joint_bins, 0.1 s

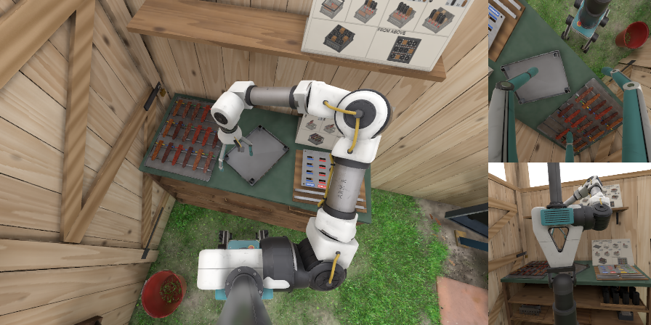R joints 134 13 -130 99 -47 64 150, 442 42 293, 0 0 -100, 0 100 0, 174, tips 0 -81 203, 70 41 203, -102 59 190. Torso joints 442. Base. Camera 41 -5 1085, 41 0 -91, -1 -100 0

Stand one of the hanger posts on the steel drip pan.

128 128 128 128 128 128 128 220 128 135 129 122 125 128 125 130 125 128 128 128 128
